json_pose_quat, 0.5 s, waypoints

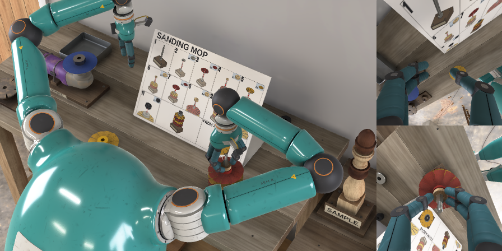R 364 -163 143, 1 -1 -100, -87 49 -1, 21, tips 0 -20 145, 12 18 146, -12 19 146. L 501 281 228, 0 0 -100, -64 -77 0, 42, tips 0 30 145, 12 -29 146, -12 -29 147. Base. Camera -601 -761 1468, 56 42 -72, 57 -82 -3
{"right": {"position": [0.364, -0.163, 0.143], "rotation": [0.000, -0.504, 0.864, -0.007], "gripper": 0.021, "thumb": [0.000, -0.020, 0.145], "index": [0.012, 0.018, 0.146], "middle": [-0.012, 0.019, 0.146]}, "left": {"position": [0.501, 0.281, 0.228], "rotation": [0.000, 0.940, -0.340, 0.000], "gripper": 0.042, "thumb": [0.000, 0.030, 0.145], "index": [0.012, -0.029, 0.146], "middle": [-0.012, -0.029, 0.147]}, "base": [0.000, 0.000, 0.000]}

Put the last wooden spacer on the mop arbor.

{"right": {"position": [0.365, -0.163, 0.148], "gripper": 0.031, "thumb": [0.000, -0.025, 0.145], "index": [0.012, 0.024, 0.146], "middle": [-0.012, 0.025, 0.147]}}
